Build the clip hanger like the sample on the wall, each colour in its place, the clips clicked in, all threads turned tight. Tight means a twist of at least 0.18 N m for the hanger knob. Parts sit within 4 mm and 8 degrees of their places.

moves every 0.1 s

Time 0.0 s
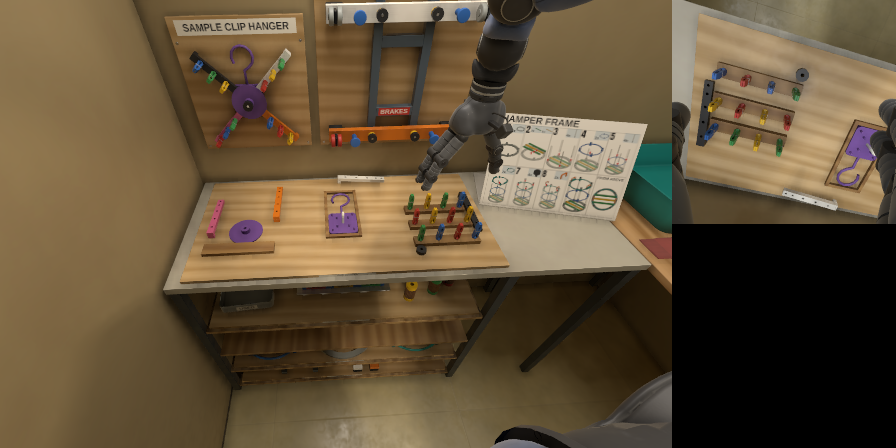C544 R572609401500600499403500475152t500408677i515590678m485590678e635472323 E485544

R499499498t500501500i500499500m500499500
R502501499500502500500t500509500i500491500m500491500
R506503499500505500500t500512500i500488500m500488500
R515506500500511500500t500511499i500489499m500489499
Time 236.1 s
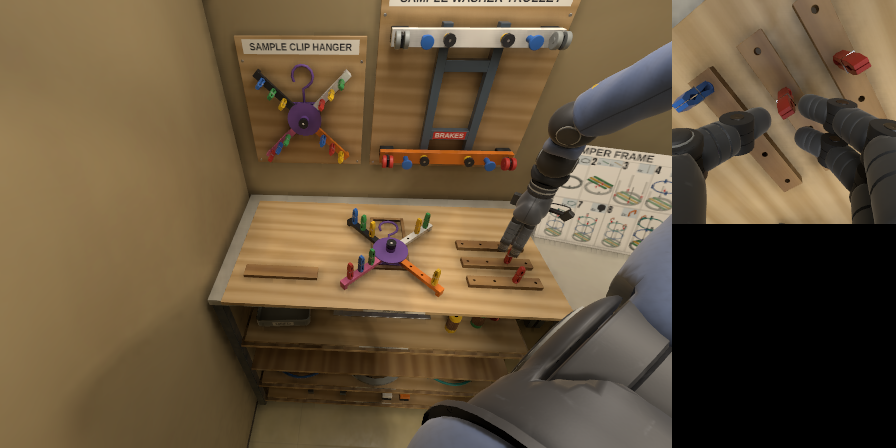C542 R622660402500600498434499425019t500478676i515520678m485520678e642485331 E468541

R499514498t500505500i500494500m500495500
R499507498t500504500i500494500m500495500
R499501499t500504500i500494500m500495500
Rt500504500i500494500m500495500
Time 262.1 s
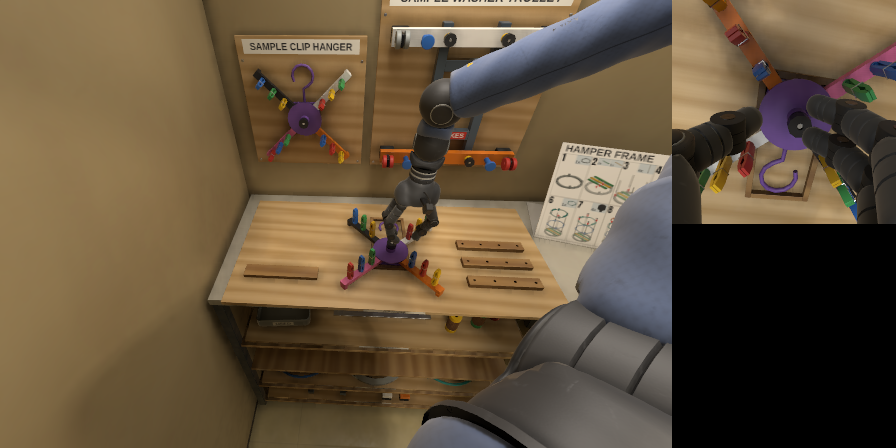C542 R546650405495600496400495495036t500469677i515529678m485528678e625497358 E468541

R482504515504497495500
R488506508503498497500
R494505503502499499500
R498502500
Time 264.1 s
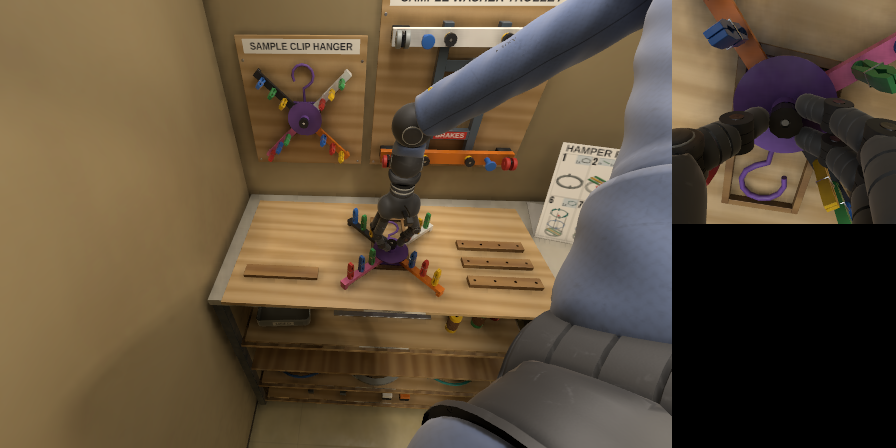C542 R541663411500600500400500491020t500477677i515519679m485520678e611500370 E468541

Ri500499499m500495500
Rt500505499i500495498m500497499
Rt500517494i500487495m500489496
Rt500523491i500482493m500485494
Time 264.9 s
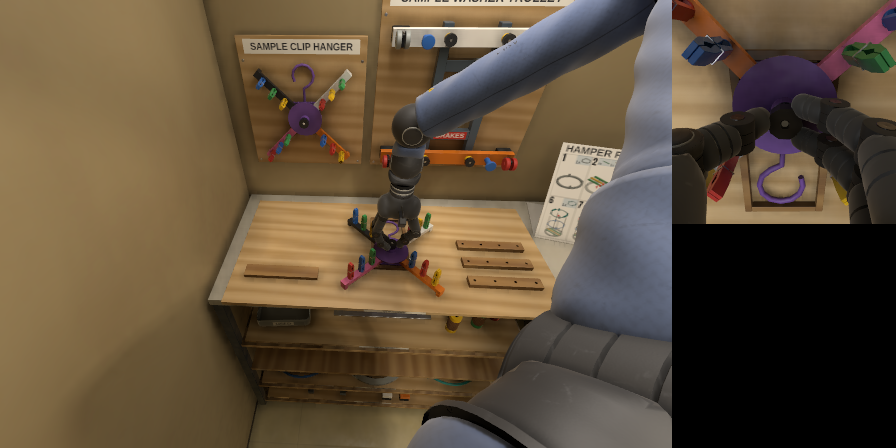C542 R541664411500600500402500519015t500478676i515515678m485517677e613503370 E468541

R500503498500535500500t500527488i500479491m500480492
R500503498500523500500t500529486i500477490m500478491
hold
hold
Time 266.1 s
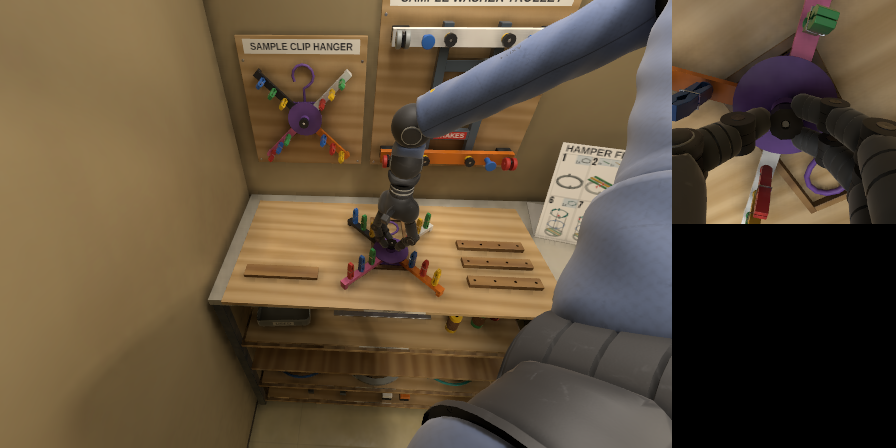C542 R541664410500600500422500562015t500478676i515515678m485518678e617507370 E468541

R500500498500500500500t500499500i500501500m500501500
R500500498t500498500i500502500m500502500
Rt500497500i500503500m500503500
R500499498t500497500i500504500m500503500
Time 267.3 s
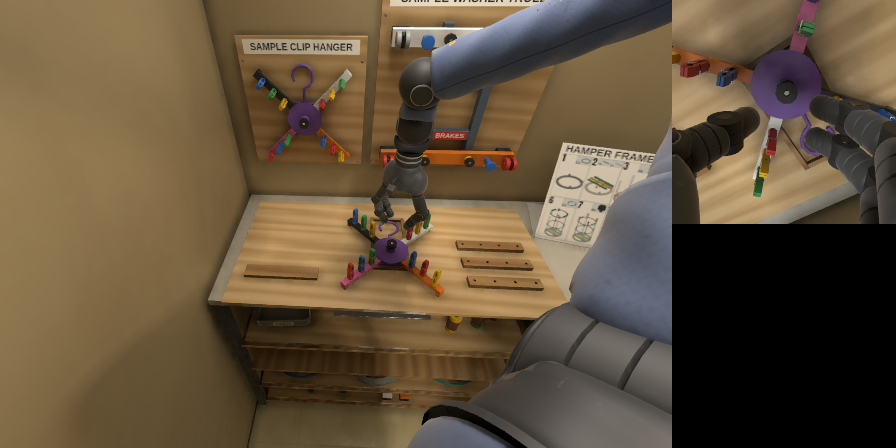C542 R542639410500600501422499563040t500468676i515531678m485530678e623497360 E468541

R515463490t500487500i500513500m500514500
R522472486t500486500i500514500m500515500
R527483483
R528492482500501499500e526519486
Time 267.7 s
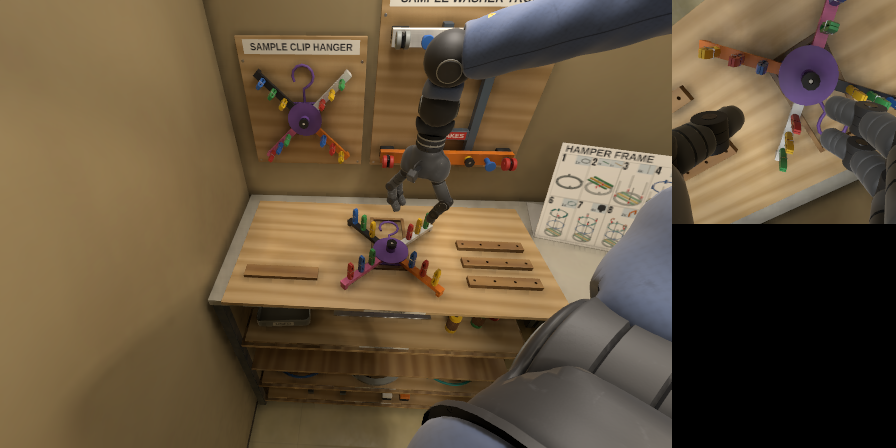C542 R550629405499600501422499563066t500455676i515543678m485544678e635496349 E468541

R527496482e528527487
R526498482e520517487
R525500483e510496485
R525499482499501499500e502479483
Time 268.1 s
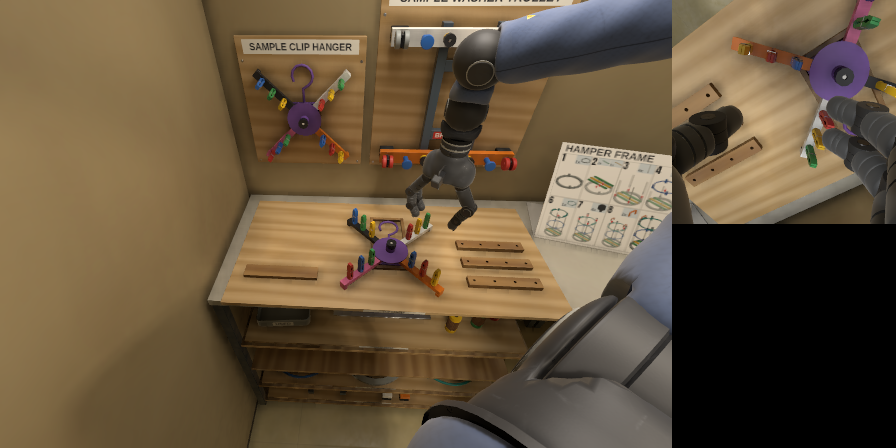C542 R562628397500600501423499564069t500453676i515545678m485546678e645500338 E468541

R525499482e498472482
R531500480e494464478
R540500476e491458472
R542500475500501500500e498471471
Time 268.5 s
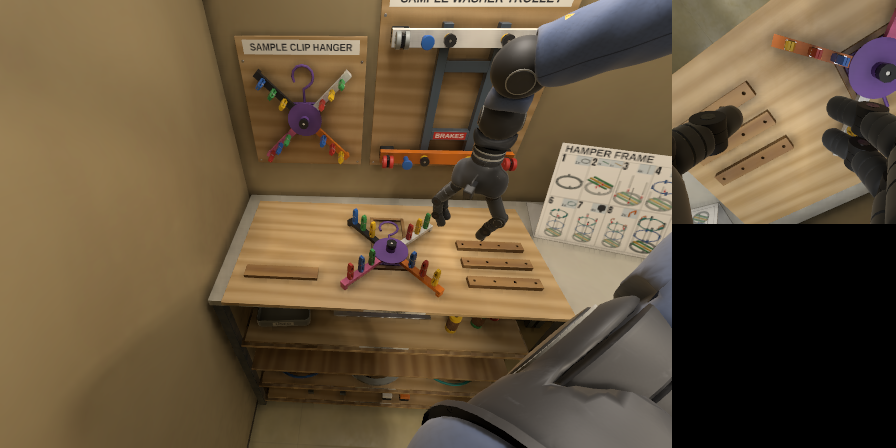C542 R575628390500600500423500564069t500453676i515545678m485546678e644481324 E468541

R536500477
R526501483
R516502489
R508501494500500499500
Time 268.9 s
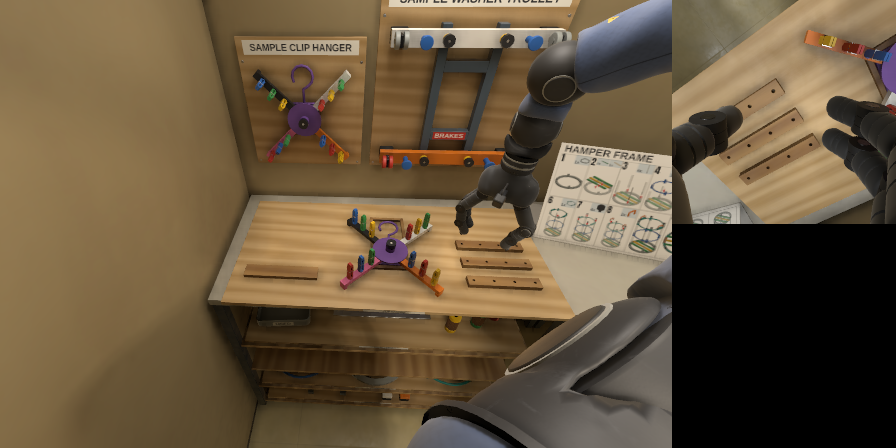C542 R588629383499600500424499565069t500453676i515545678m485546678e646476313 E468541

hold
hold
hold
hold
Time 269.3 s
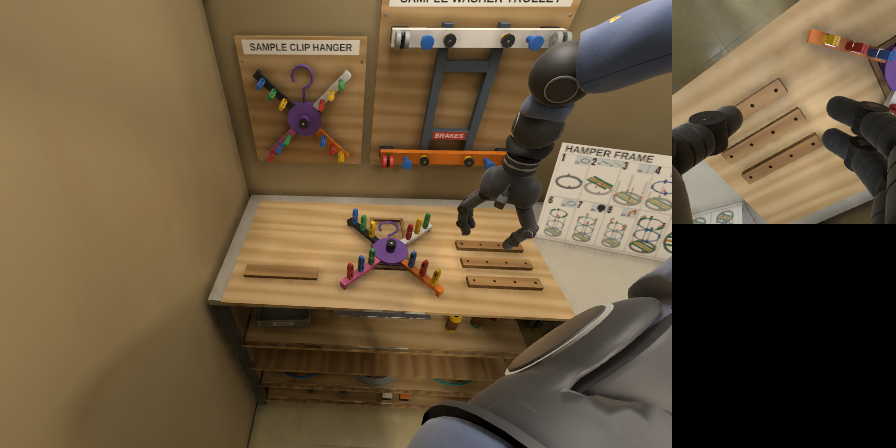C542 R588629382500600500424500565069t500453676i515545678m485546678e646475312 E468541

hold
hold
hold
hold
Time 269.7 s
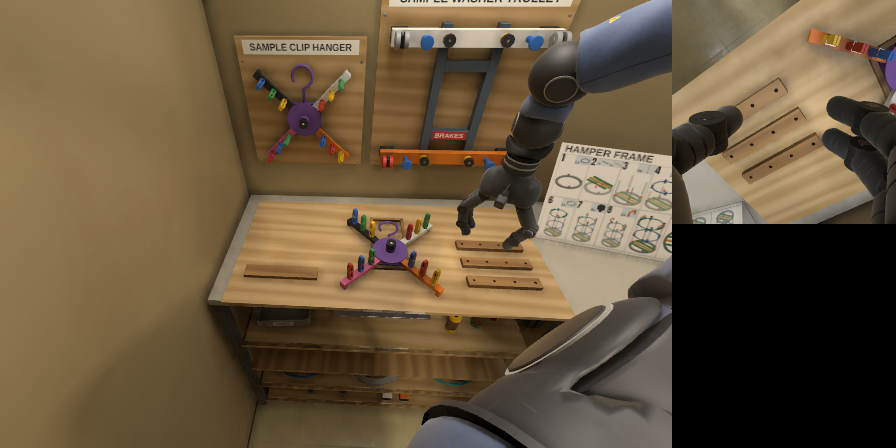C542 R588629382500600500424500565069t500453676i515545678m485546678e646475312 E468541

hold
hold
hold
hold
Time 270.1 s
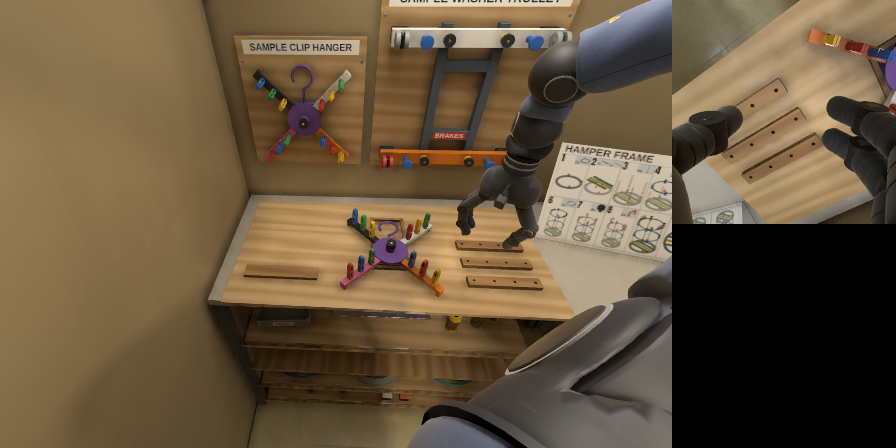C542 R588629382500600500424500565069t500453676i515545678m485546678e646475312 E468541

done
